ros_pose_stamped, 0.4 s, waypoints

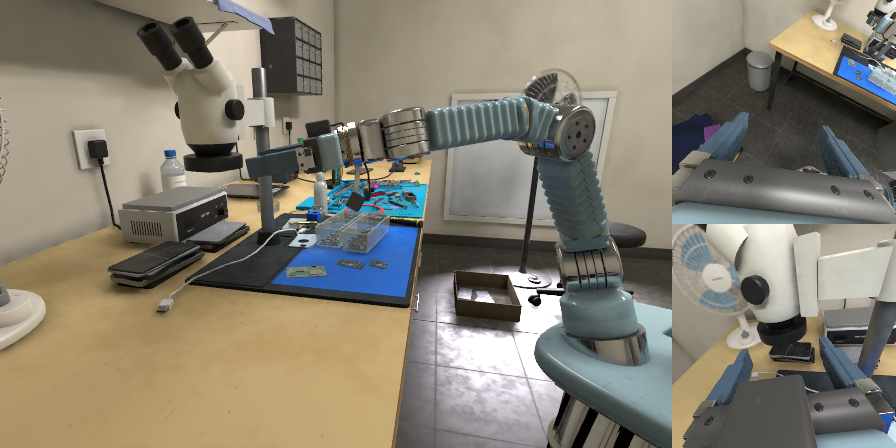R 744 -371 183, 84 -51 -18, -52 -86 0, 94. L 337 248 198, 72 -37 -58, -41 -91 6, 94. Camera 960 213 263, -49 -83 -28, -86 51 -1
right_pose: {position: {x: 0.7445, y: -0.3714, z: 0.1831}, orientation: {x: 0.739, y: -0.206, z: 0.618, w: 0.173}}
right_gripper: {position: 0.0939}
left_pose: {position: {x: 0.3374, y: 0.2476, z: 0.1977}, orientation: {x: 0.873, y: -0.176, z: 0.439, w: 0.123}}
left_gripper: {position: 0.0940}

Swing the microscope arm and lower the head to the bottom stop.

right_pose: {position: {x: 0.8102, y: -0.4103, z: 0.1843}, orientation: {x: 0.745, y: -0.211, z: 0.610, w: 0.169}}
left_pose: {position: {x: 0.3376, y: 0.2472, z: 0.1977}, orientation: {x: 0.872, y: -0.176, z: 0.439, w: 0.123}}
